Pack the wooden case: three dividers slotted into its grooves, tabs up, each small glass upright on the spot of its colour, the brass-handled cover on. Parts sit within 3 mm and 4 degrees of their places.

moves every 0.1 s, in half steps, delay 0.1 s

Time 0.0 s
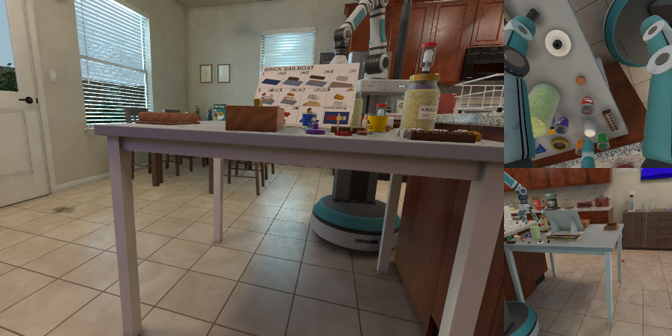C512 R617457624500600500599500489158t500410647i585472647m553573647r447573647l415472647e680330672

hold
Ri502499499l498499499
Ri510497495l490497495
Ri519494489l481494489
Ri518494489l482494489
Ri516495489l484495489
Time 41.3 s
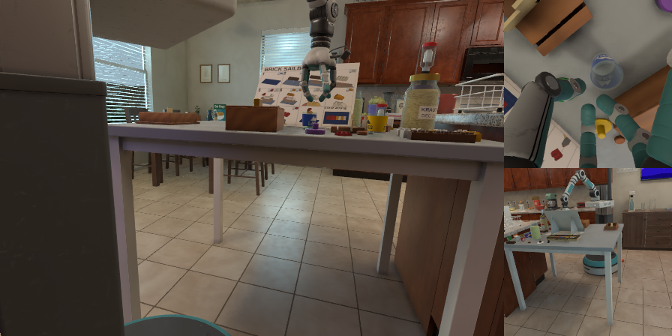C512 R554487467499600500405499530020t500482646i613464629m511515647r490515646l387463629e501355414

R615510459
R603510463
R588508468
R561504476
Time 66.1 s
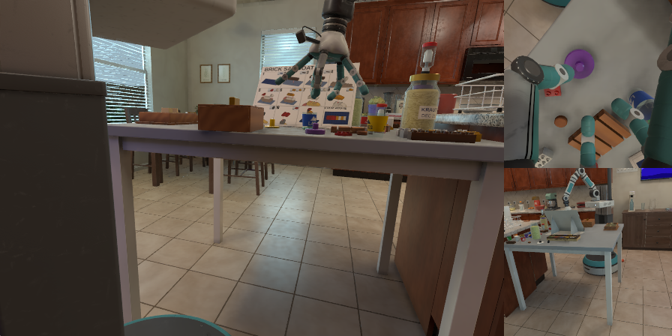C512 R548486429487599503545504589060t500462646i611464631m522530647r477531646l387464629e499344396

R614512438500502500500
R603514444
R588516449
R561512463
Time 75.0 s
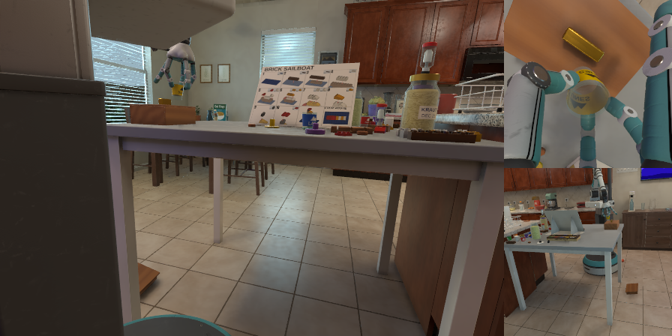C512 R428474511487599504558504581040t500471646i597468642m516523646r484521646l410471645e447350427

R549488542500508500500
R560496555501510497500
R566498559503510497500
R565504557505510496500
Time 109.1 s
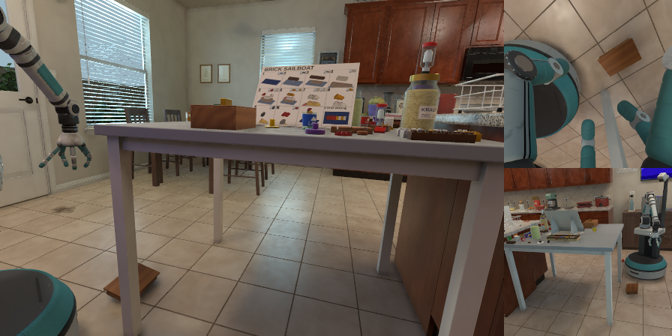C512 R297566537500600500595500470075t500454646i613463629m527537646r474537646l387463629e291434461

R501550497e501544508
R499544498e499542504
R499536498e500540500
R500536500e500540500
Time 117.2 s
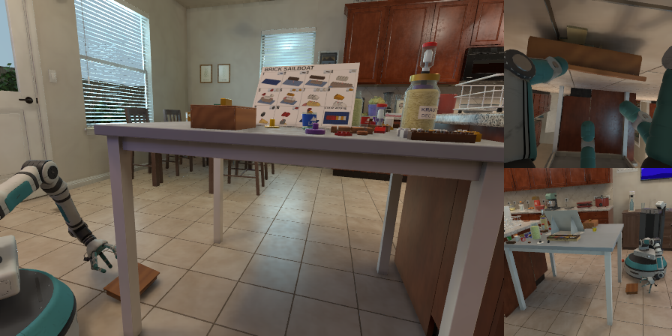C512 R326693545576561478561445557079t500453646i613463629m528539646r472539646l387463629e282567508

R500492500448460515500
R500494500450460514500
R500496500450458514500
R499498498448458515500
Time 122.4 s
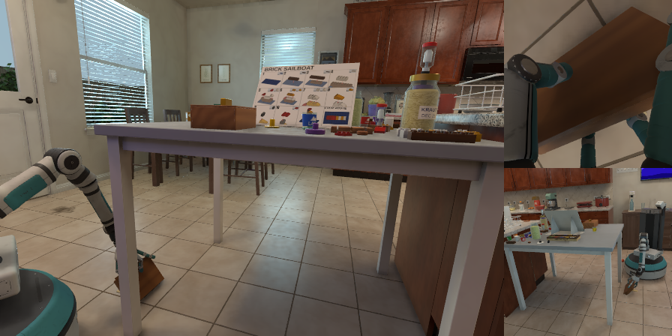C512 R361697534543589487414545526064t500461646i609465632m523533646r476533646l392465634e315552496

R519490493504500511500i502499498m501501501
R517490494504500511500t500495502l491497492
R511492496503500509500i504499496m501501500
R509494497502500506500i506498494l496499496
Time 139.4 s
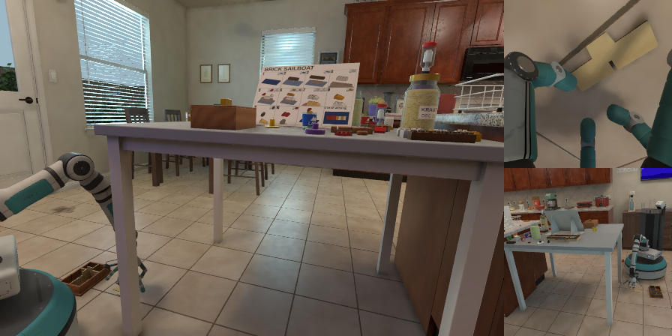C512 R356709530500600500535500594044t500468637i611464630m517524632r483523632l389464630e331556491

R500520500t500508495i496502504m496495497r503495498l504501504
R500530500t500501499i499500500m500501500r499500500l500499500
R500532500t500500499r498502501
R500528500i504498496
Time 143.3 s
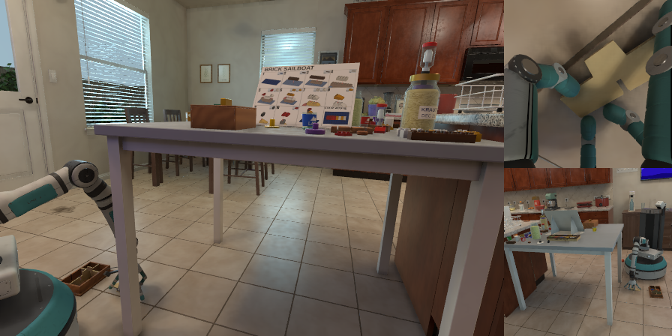C512 R356718530500600500535500594036t500473632i600467640m515521632r485521632l399467640e333563494

R500480500
R500480500
R500484500
hold
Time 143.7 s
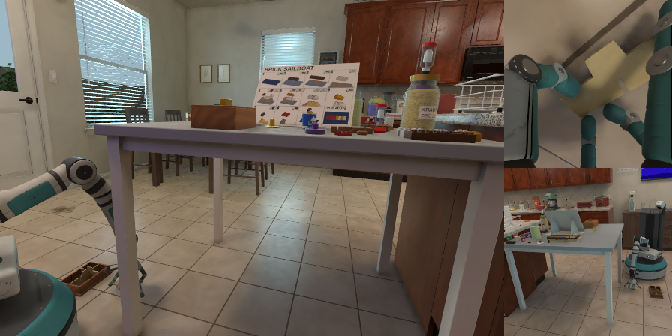C512 R356714530500600500535500594036t500473632i600467640m515521632r485521632l399467640e332560492

hold
R498496501500498500500
R492488501500492500500r500496499
R482478502500482500500
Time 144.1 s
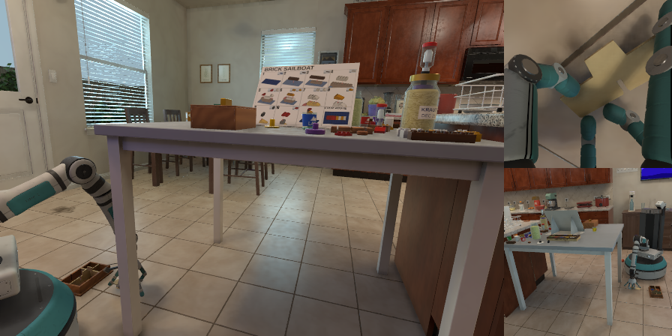C512 R356713530500600500534500594036t500473632i600467640m515521632r485521632l399467640e332559492

R462468505500468500500
R441464507499456503500
R431468508499448503500
R426478507499446503500
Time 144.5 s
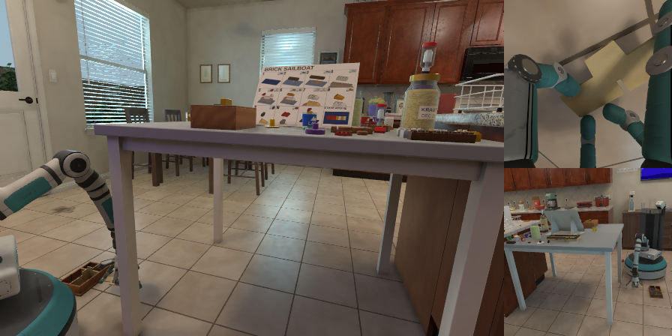C512 R346707531499600499508501600036t500472632i600467640m514520632r485520632l399467640e326553492

R422486509499446503500
R422490509498446505500
R422492509498446505500
R421494510499446504500
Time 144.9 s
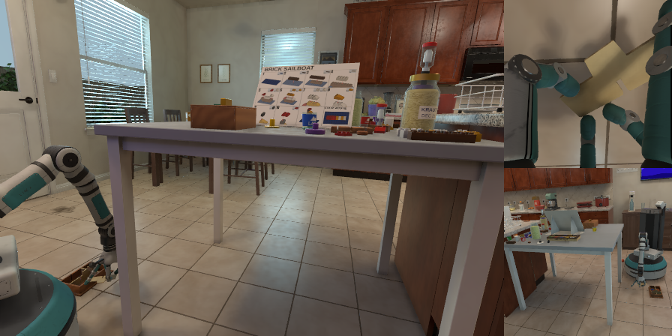C512 R329704533498600497467502594036t500472632i600467640m514520632r485520632l399467640e316549494

R421496510499446504500
R422496509499446504500
R422496509500446506500t500504498m501497499r499497499
R424494508500448506500
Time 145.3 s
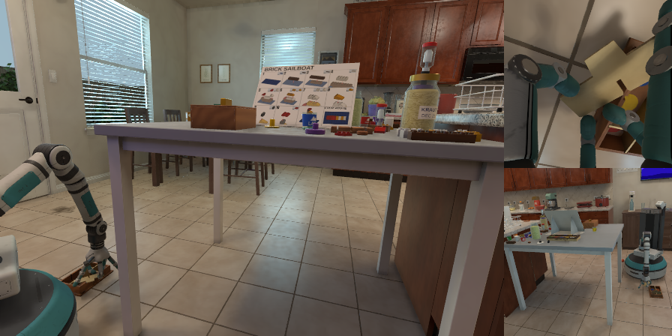C512 R312704535497600495432501573036t500472632i600467640m514520632r485520632l399467640e306548497

R436498506501456504500
R453504506501466502500
R475520502501482502500
R492534501501494502500
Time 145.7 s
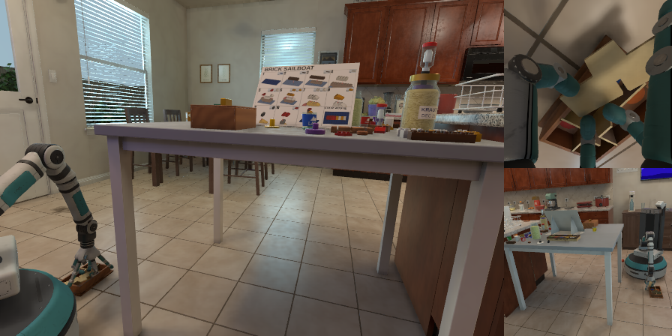C512 R299704537496600494413499549036t500472632i600467640m515520632r485520632l399467640e298548498

R500532500
R500522500
R500514500
R500510500
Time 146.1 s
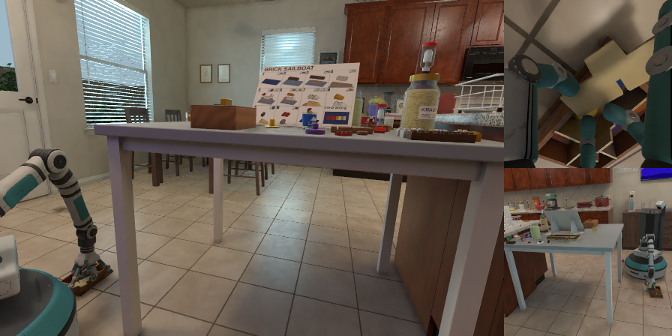C512 R299711536495600494412499548036t500472632i600467640m515520632r485520632l399467640e297554502

hold
Rt500503498m501498499
R500498500t500501500i501500500m500499500r500499500
Rt500499500m500501500r500501500l499500500
hold
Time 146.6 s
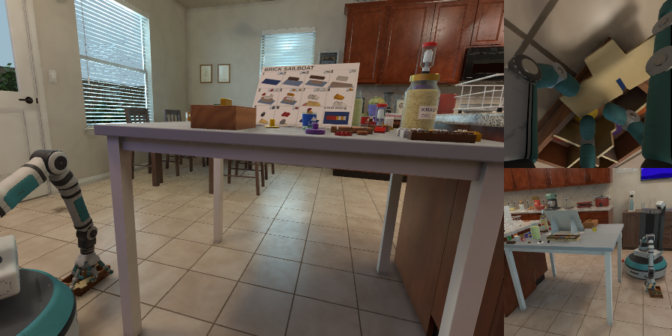C512 R299712537496600494412499548036t500472632i600467640m515520632r485520632l399467640e297555502

Rt500498500m501501500r499501500
Rt500496500i505498496m503504500r497504500l495498496
Rt500498500i508497493m503504500l492497493
Ri509497492l491497492
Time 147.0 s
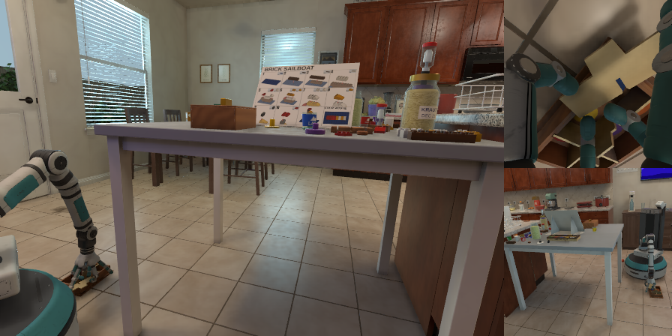C512 R299712537496600494412499548042t500469633i603467638m516522632r483522632l397467638e297555502

Ri508497493l492498493
hold
Ri503499497
Rl498499499
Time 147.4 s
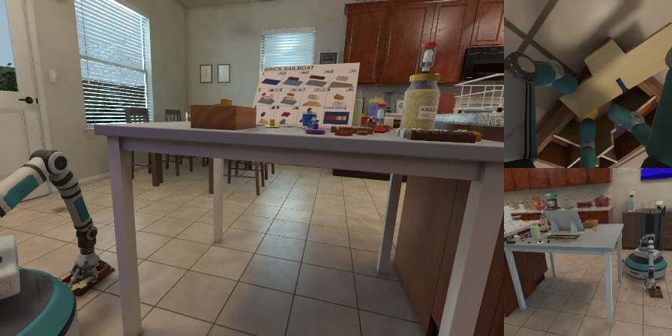C512 R299712537495600494412499548045t500469632i612464630m518525633r482524632l389464630e297555502

Ri501500499
hold
R500490500
R500482500
R500472500
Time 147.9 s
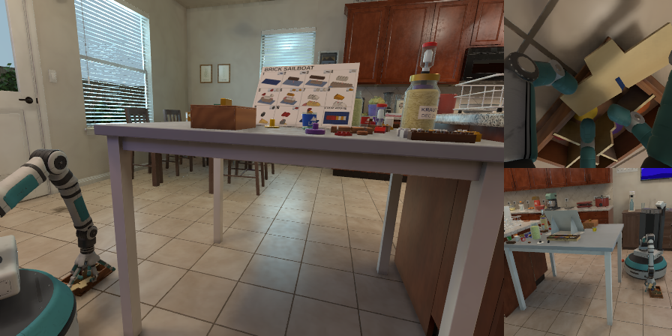C512 R299711537495600494412499548045t500469632i613463629m518525633r482524632l387463629e297554502

R500464500
R500454500
R499448498
R499454498
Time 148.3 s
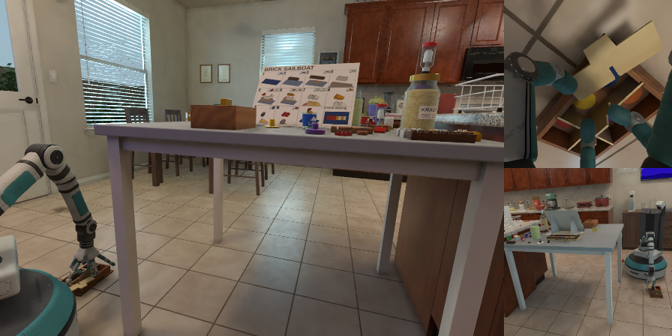C512 R299703537496600495412499548045t500469632i613463629m518525633r482524632l387463629e297548498

R500468500
R500484500
hold
hold
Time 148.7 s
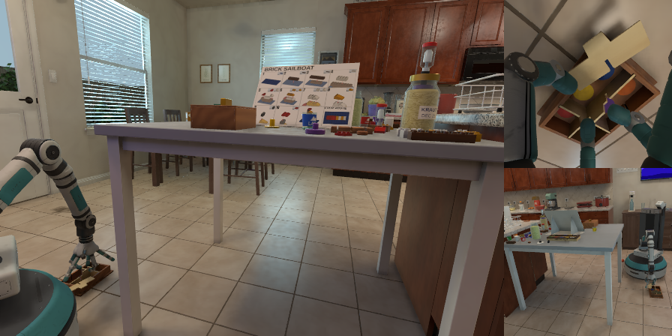C512 R299697537496600494412499548045t500469632i613463629m518525633r482524632l387463629e297543495

hold
Rt500498502m502502502r499502502
Rt500485511m509512511r491512511
Rt500465516m521530516r479530516
Rt500451512m530541512r470542512
Rt500460505m527537504r473537504
Rt500473498
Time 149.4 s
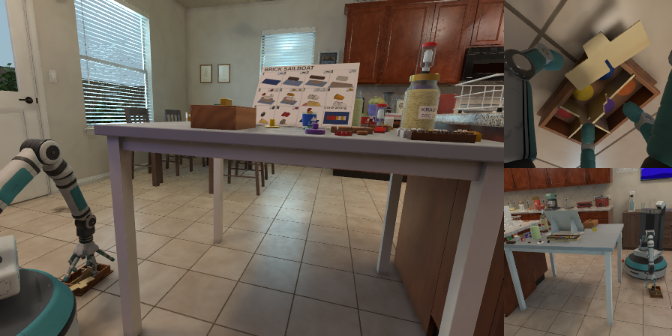C512 R299697537496600494412499548108t500437649i613463629m536550649r464550648l387463629e297543495

hold
Rt500494498
hold
hold
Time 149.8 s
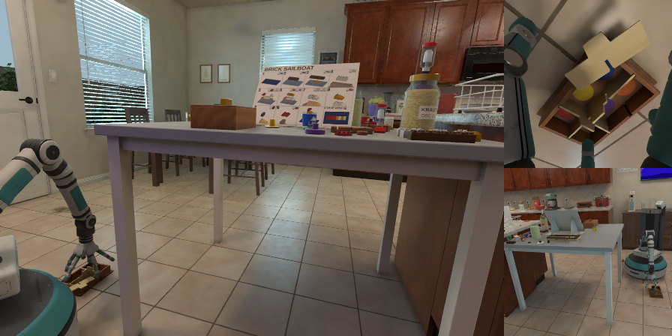C512 R299697537496600494412499548158t500411647i613463629m553573647r447572647l387463629e297543495

R503496497501510502500t500509500m498497499r502498499
R504494494503524503500t500513500m496494499r504495499
R507492491504536505500t500512500m494492500r506492500
R509490490503544508500t500508500m494492500r506492500
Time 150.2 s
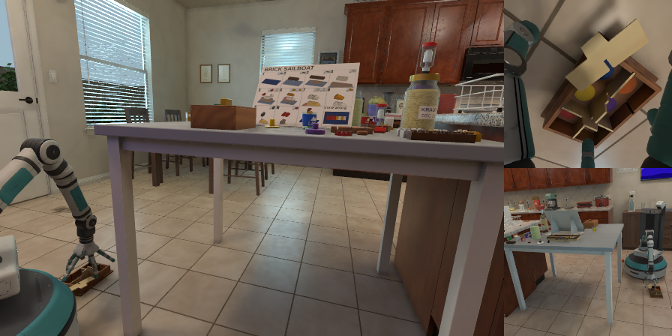C512 R299697536494600496417497556154t500418647i613463629m551570647r449570647l387463629e297543494

R509490488503550508500t500506500m494492500r506491500
R509492488503550508500t500505500m493491500r506491500
R509492488502550510500t500504500m494491500r507491500
R510490488500550511500t500505500m493491500r507491500
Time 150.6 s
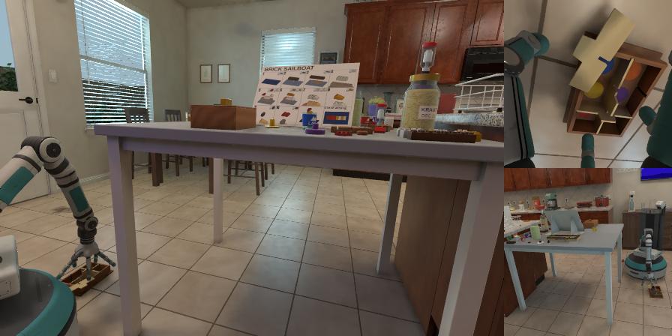C512 R301695533487599502446492584128t500428647i613463629m542558647r458558647l387463629e302540491

R509490488500550511500t500506500m493491500r507491500
R509492488500548511500t500507500m493491500r507490500
R509492488498548511500t500507500m493491500r507490500
R509490488498548513500t500508500m493491500r507490500
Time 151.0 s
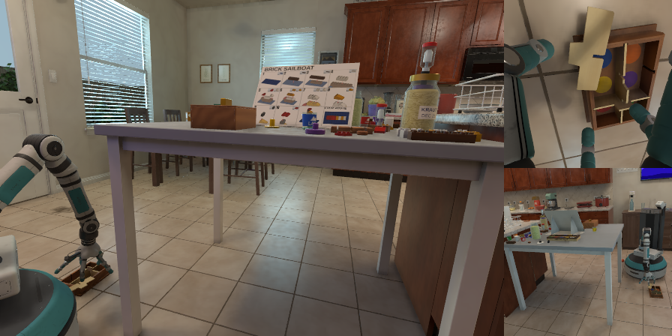C512 R303694531481598507477489597108t500434647i613464629m535549647r465549647l387463629e305538489

R509490488497548514500t500508500m493490500r507490500
R510492486495548515500t500508500m493490500r507490500
R510492488495548515500t500508500m493490500r507490500
R509492488495548517500t500510500m493490500r507490500
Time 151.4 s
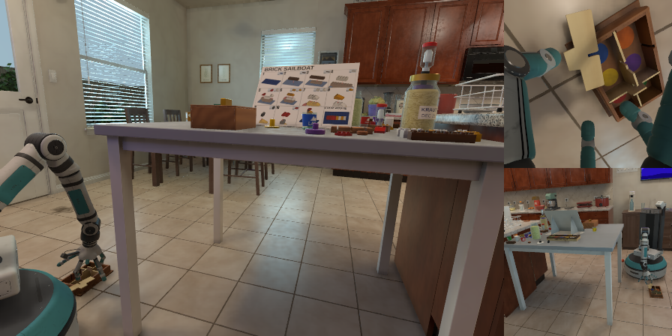C512 R305692529475596512515492599084t500443647i613464629m528538647r473537647l387463629e309537487

R509494488493546517500t500511500m493490500r507490500
R509496488494546519500t500511500m493490500r507490500
R509498488494544524500t500511500m493490500r507490500
R510502488492542526500t500511500m493490500r507491500
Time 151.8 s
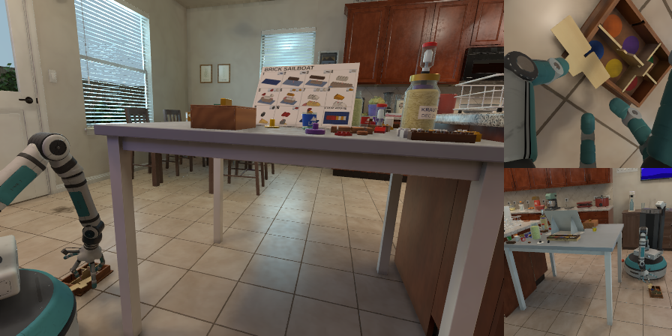C512 R306691527468593518550501587057t500456647i613464629m519527647r481526647l387463629e314536485

R510504488491542527500t500511500m496495500r504495500
R509506488491542527500t500511499m497496499r503496499
R509506488489540529500t500512499
R509506488487540530500t500501499m498497499r502498499
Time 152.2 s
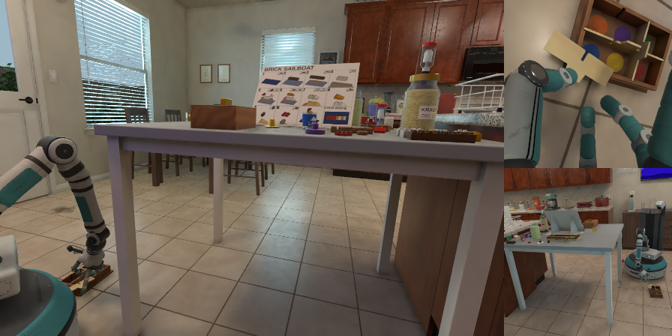C512 R308692525456587524573518566035t500469647i613464629m514519647r487518647l387463629e322540484

R509504488487538530500t500502498i498501502m497495498r503496498l503501502
R509504488486536531500t500501500i501500500m500499500r500500501l500500499
R509506490484536533500t500503501r499501500l499500499
R509506488484536533500r499502501
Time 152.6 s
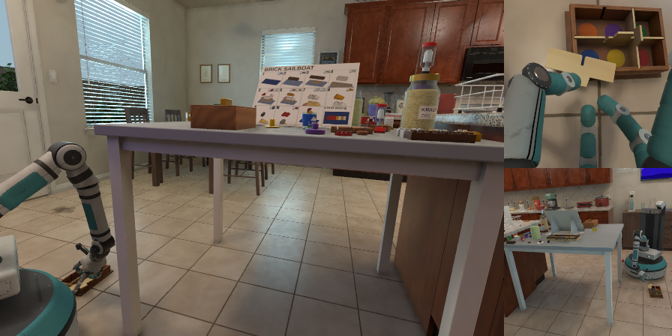C512 R310693522445578530582542540026t500474645i612464630m511515646r489515646l390464631e330545483

R509506488482534534500t500503500
R509504488480532533500t500501499i499500501m499499499r501498499l501500501
R509506488480530533500t500504498i496501504m497496498r503496498l505501504
R509506488479530535500t500502500i499500500m500501500r499500500l500500501
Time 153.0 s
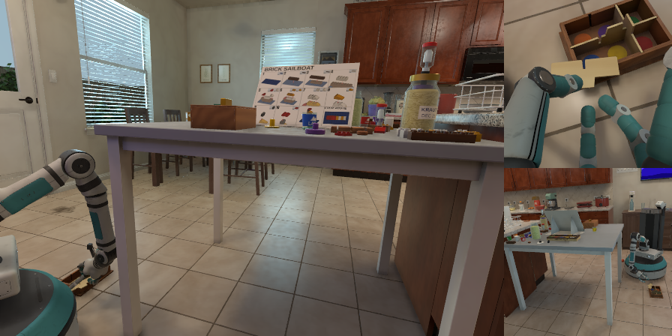C512 R311694520435567536574566511027t500477646i613463629m512516646r488517646l387463629e339552482

R509508488478528538500t500502500i499500500m499499500r501499500l500500501
R507510491479526537500t500503499i498501502m499498499r501498499l503501503
R502528493485520535500i494502505l506502505
R496548499493512534500t500499501i502499499m501502501r499502501l499500499
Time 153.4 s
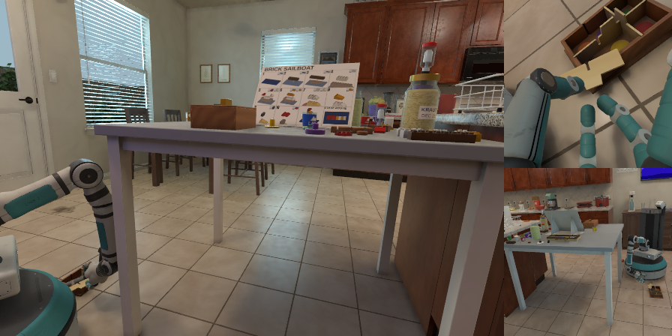C512 R313696518426553541550585482021t500480645i611464631m511514645r489514645l390464632e349565481

R489556504504506528500l496499497
R488552507509502520500l495499496
R491538505507502512500m501502501l496499496
R494524502505500507500l497499497
